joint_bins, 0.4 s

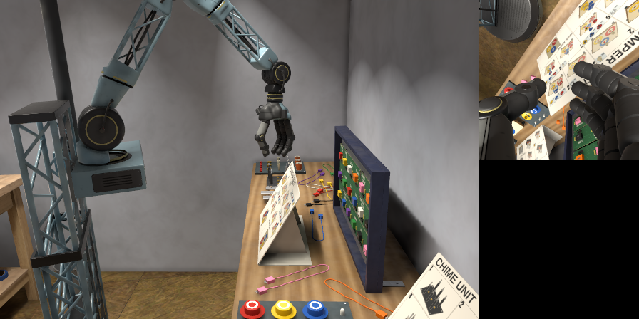R joints -5 27 1 110 -5 50 -7, 643 40 386, -10 -8 -99, 95 29 -12, 35, tips 0 -30 176, 30 28 178, 0 28 178, -30 28 178. Torso joints 749. Base. Camera 162 -1256 753, 25 93 -28, 96 -27 -5

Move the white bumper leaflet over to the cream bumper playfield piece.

127 152 118 99 162 147 190 59 128 128 128 128 128 128 128 128 128 128 128 128 128 128 128 128
